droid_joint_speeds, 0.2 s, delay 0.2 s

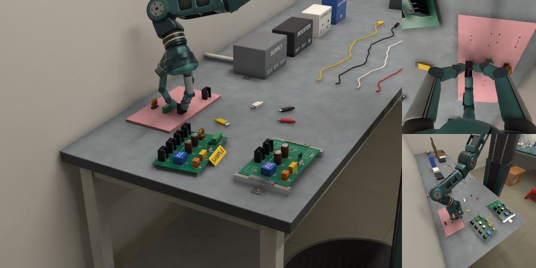R joints -3 38 39 28 -106 45, 512 69 45, 0 0 -100, 75 -66 0, 19, tips 0 -16 153, 14 8 153, -18 10 153. Torso joints 780. Base. Camera -13 1522 763, 27 -84 -47, -96 -29 -4

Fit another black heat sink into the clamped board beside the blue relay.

[-0.37, 0.02, 0.35, -0.12, -0.04, -0.31, 0.97, 0.000, 0.000, 0.000, 0.000, 0.000, 0.000, 0.000, 0.000, 0.000, -0.001, 0.000, 0.000, 0.00]
